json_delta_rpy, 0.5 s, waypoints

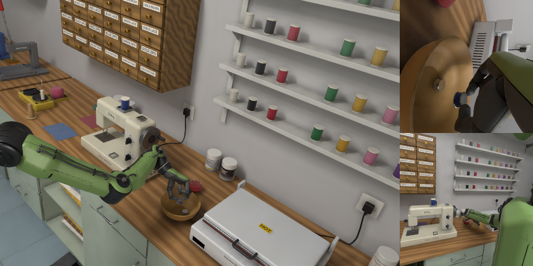R 292 -688 78, -72 -15 -67, 27 -96 -7, 8, tips 18 30 107, 18 62 108, 6 44 68, -10 41 60. Camera -728 -587 984, 86 -12 -49, -6 -99 13

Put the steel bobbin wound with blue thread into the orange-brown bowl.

{"arm": {"position": {"x": 2.3, "y": -0.5, "z": -49.2}, "rotation": {"roll": -0.2, "pitch": -0.2, "yaw": 13.9}, "grip": 0.00, "thumb": {"thumb_x": -0.1, "thumb_y": 1.6, "thumb_z": -1.6}, "index": {"index_x": 0.2, "index_y": -3.8, "index_z": -1.9}, "middle": {"middle_x": 0.0, "middle_y": 0.0, "middle_z": 0.1}, "ring": {"ring_x": 0.0, "ring_y": 0.0, "ring_z": -0.1}}}
